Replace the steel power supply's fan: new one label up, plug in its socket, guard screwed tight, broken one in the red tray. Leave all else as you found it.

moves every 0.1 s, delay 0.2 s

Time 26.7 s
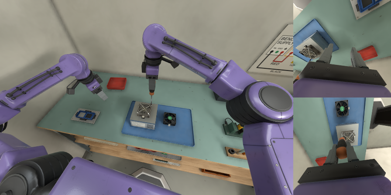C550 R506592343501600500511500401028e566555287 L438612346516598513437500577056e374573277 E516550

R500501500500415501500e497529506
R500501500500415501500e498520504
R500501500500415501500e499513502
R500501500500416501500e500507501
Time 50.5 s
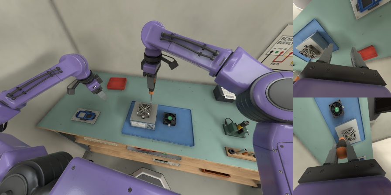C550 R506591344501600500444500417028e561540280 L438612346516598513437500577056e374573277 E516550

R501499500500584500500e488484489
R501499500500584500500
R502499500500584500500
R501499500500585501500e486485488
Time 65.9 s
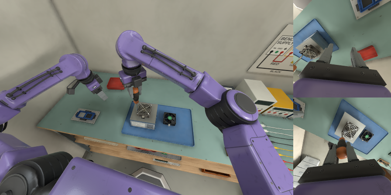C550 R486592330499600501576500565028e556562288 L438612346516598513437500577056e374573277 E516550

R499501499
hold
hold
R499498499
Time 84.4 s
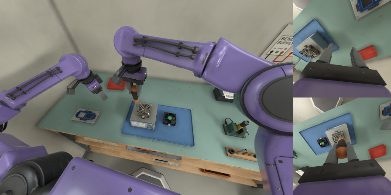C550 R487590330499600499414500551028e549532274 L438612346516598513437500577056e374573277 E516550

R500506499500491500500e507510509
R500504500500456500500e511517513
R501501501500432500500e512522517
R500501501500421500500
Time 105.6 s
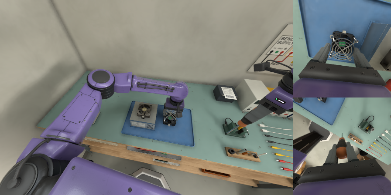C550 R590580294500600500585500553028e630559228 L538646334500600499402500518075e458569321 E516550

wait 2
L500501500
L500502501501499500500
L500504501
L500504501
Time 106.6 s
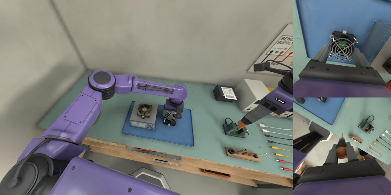C550 R590580294500600500585500552028e630559229 L538648334500600500402500517075e458570321 E516550

hold
hold
hold
hold
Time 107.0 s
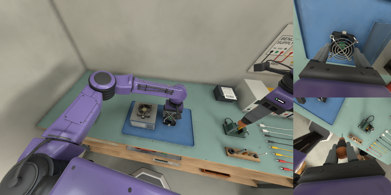C550 R590580294500600500585500553028e630559229 L538649334500600500402500518075e458571321 E516550

L500497500
L500493500
L500491500
L500491500
L500494500
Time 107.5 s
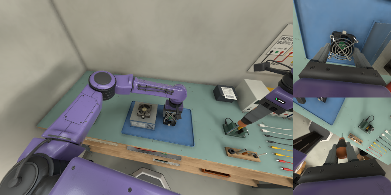C550 R590580294500600500585500553028e630559229 L538648334500600500402500518075e458570321 E516550

L500496500
hold
hold
hold
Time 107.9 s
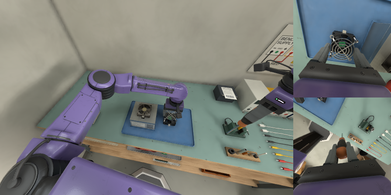C550 R590580294500600500585500553028e630559229 L538647334500600500402500518075e458569321 E516550

L500501499
L500503499
L500504499
L500504500500500499500
L500504500
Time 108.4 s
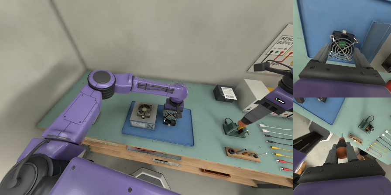C550 R590580294500600500585500553028e630559229 L538647334500600500402500518075e458569321 E516550

L500504500
L500505500
L500505500
Le499505500
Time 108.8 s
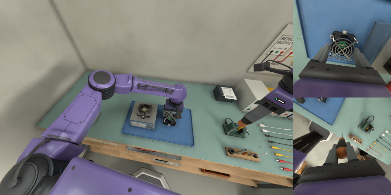C550 R590580294500600500585500553028e630559229 L538648334501600500402501518075e458570321 E516550

hold
hold
hold
hold
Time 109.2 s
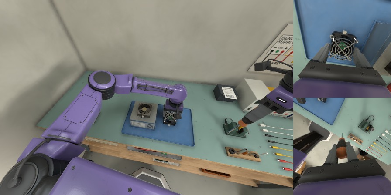C550 R590579294500600500585500552028e630558229 L538648334501600500402501518075e458570321 E516550

L500500499
hold
hold
hold
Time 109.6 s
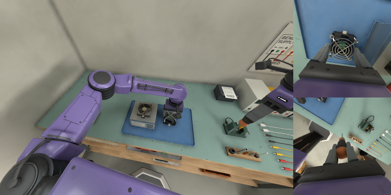C550 R590579294500600500585500552028e630558229 L538648334501600500402501518075e458570321 E516550

L499500499
hold
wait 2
L500505500
L500511500
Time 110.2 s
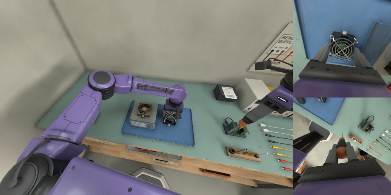C550 R590579294500600500585500553028e630558229 L538648334501600500402501518075e458570321 E516550

L500516499
L500517499500500500519
L499513499
hold
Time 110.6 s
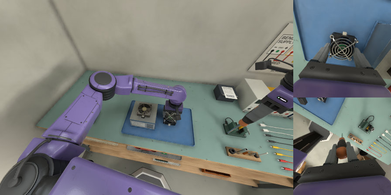C550 R590579294500600500585500552028e630558229 L538652334501600500402501518092e458571321 E516550

L499503500
hold
hold
hold
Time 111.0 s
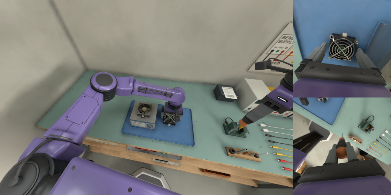C550 R590579294500600500585500553028e630558229 L538654334501600500402501518094e458572321 E516550

hold
hold
L500499501
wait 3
L500486500e497494500
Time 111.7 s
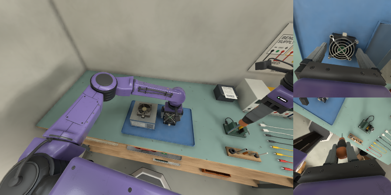C550 R590579294500600500585500552028e630558229 L538654334501600500402501518094e458572321 E516550

L500470500e495485500
L499451500e494476500
L497438500501500500500e490466498
L487435499505501500500e479461498
L474438499509500499500e465459497
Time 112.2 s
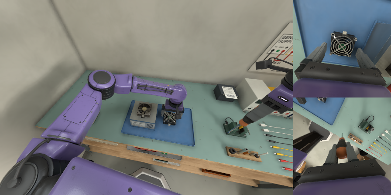C550 R590579294500600500585500553028e630558229 L538645334501600500402501518094e456566321 E516550

L456452500515500498500e448461496
L442468500520500497500e435468494
L432482500523500496500e428475490
L428491499525500496500e425485487
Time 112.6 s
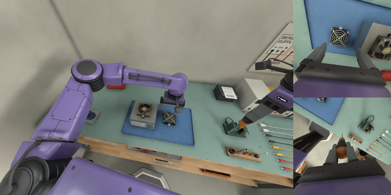C550 R590579294500600500585501553028e630558229 L530627334503599510402501518094e443554320 E516550

L428497499525500496500e426492483
L432501499523500497500e431500481
L446511502519500497500
L462521504513500498500
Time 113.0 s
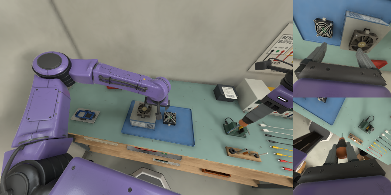C550 R590579294500600500585501552028e630558229 L509624334507593536402501518094e421551316 E516550

L479529507508500499500
L491532508
L498526507
L500517506
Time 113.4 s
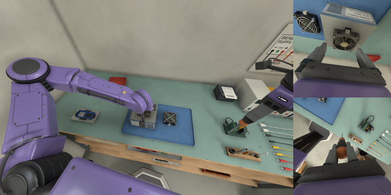C550 R590579294500600500585500552028e630558229 L497629336509587549402500518094e413555314 E516550

hold
hold
hold
L500501500500500500460
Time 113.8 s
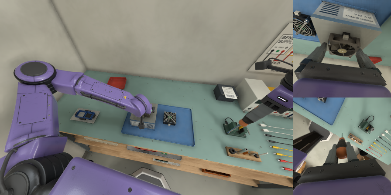C550 R590579294500600500585500552028e630558229 L497635338509586549402500518094e413557315 E516550

L500501500500500500460
L500500500500500500460
L500500500500500500490
L500500500500500500490
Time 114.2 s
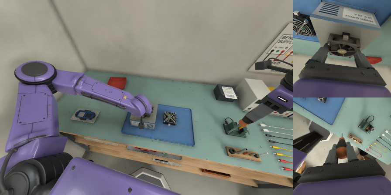C550 R590579294500600500585500553028e630558229 L497635338509586549402500518080e413557315 E516550

L500500500500500500490
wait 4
L499491500e497499498
L499482499e495495496
L500472500e493490494
L499468501e492486492
L492467511e485490489
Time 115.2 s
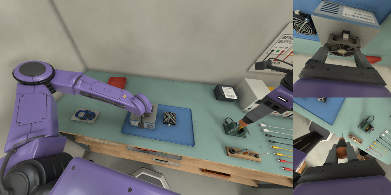C550 R590579294500600500585500553028e630558229 L496631338509587549402500518080e412556314 E516550

L483471524500499500500e478497487
L471481540500498500500e470506485
L463493551500497500500e468514485
L457502557500497500500
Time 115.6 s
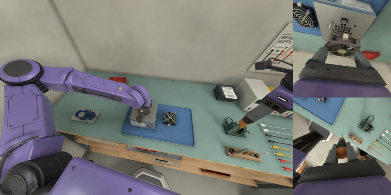C550 R590579294500600500585500552028e630558229 L493622343509587549402500518080e406554311 E516550

L455507560
L455507561501497500500
L455508561501497500500
L455508561500497500500
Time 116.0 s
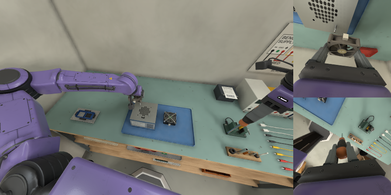C550 R590579294500600500585500553028e630558229 L480623361508587549401500515080e398559306 E516550

L454508562500497500500e494512498
L454507562e497511500
L455507562501497500500e501510503
L455507561501497500500e505509506
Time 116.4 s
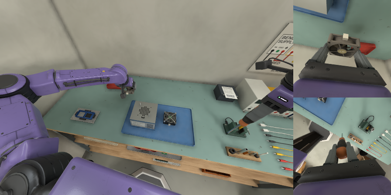C550 R590579294500600500585500552028e630558229 L466626380506587549401500512080e395562305 E516550

L455507561501497500500e509508509
L455507561501497500500e514508513
L456507562501497500500e518510515
L456508562501497500500
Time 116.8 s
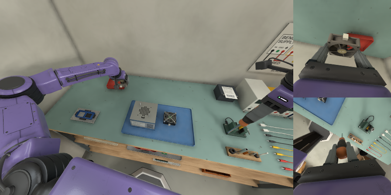C550 R590579294500600500585500553028e630558229 L452628398505587549400500509080e397565307 E516550

L458511560
L464524550501498500500
L473537539
L483545524
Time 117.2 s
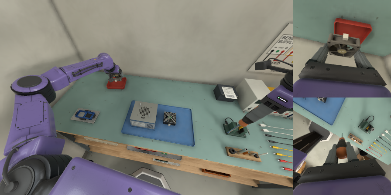C550 R590579294500600500585500553028e630558229 L439632416504587549400500507080e405569313 E516550

L492543512
L498530504
hold
hold
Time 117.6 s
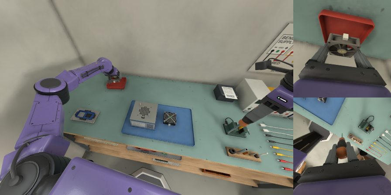C550 R590579294500600500585500552028e630558229 L435645422503587550400500506080e412575316 E516550

hold
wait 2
L500500500
hold
L500504500500499500500
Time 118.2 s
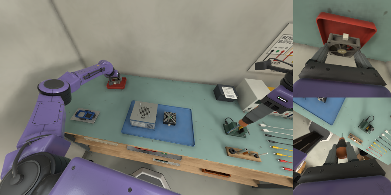C550 R590579294500600500585500552028e630558229 L435646422503587550400500506080e412576317 E516550

L499513499
L498520498
L498524498501499500500e501513500
L498522498
L499518499
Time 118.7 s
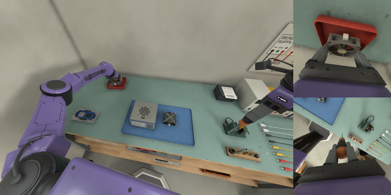C550 R590579294500600500585500553028e630558229 L434651422503587550400500505080e413578317 E516550

L499512499500499500511
L500507500
hold
hold
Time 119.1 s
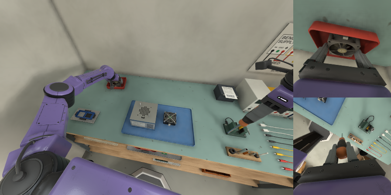C550 R590579294500600500585500552028e630558229 L434656422502586550400500504091e414581317 E516550

hold
hold
L500486496
L502471491500500500504
L509456482499501501500
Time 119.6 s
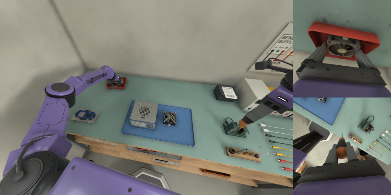C550 R590579294500600500585500552028e630558229 L434656422502587550400500504091e414581317 E516550

L520450472497501501500
L535455464495502501500e480472488
L547464459493502501500e489476492
L555472456492502501500e497482497
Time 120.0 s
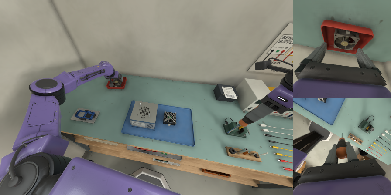C550 R590579294500600500585500552028e630558229 L439642415502587549400500505094e407571314 E516550

L559475455491502501500
L560477454491502501500
L560477454490502501500
L560478453490502501500e518483507
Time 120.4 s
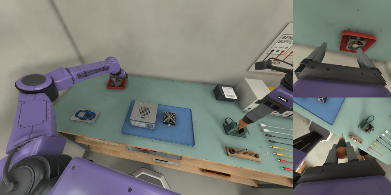C550 R590579294500600500585500552028e630558229 L456634402502591542400499507094e406566313 E516550

L561480453490502501500
L562483452490502501500
L562486451491502501500
L562489450491503501500e531483508
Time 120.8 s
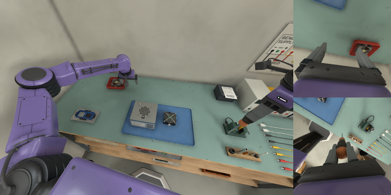C550 R590579294500600500585500552028e630558229 L474628388502595533400499509094e411560315 E516550

L561492449491503501500e533486508
L561495449490503501500e535490508
L560497449490502501500e539491508
L560499449491502501500e542492507
